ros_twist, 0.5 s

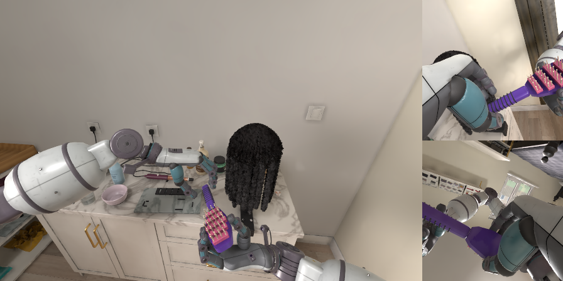R 440 20 344, 3 44 90, -39 83 -39, 53, tips 18 19 153, 30 92 155, 6 93 155. L 568 77 354, -6 -44 -90, -37 84 -39, 43, tips 22 -26 154, 30 -89 155, 6 -89 155. Base. Head 6 29. Camera 152 9 750, 87 9 -48, 10 -100 0

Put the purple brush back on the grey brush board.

right_twist: {linear: {x: 0.000, y: 0.000, z: 0.000}, angular: {x: 0.00, y: 0.00, z: 0.00}}
right_gripper: {position: 0.038}
right_thumb: {thumb_x: 0.000, thumb_y: 0.000, thumb_z: 0.000}
right_index: {index_x: 0.000, index_y: 0.000, index_z: 0.000}
right_middle: {middle_x: 0.000, middle_y: 0.000, middle_z: 0.000}
left_twist: {linear: {x: -0.002, y: -0.019, z: -0.040}, angular: {x: 0.00, y: 0.00, z: 0.00}}
left_gripper: {position: 0.043}
left_thumb: {thumb_x: 0.000, thumb_y: 0.000, thumb_z: 0.000}
left_index: {index_x: 0.000, index_y: 0.000, index_z: 0.000}
left_middle: {middle_x: 0.000, middle_y: 0.000, middle_z: 0.000}
cmd_vel: {linear: {x: 0.000, y: 0.000}, angular: {z: 0.000}}
head: {pan: 0.00, tilt: 0.00}
